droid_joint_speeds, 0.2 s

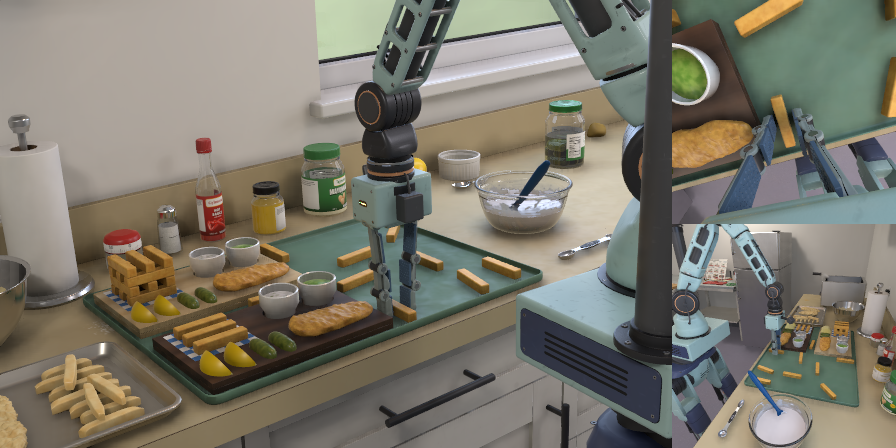R joints -42 24 -21 128 16 30 7, 369 146 27, 0 0 -100, 4 -100 0, 27. Torso joints 410. Base. Camera -625 803 541, 82 -47 -32, -51 -86 -6

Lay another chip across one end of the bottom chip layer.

[0.00, 0.01, 0.00, 0.00, 0.00, 0.00, 0.00, 0.90, 0.000, 0.000, 0.000, 0.00]
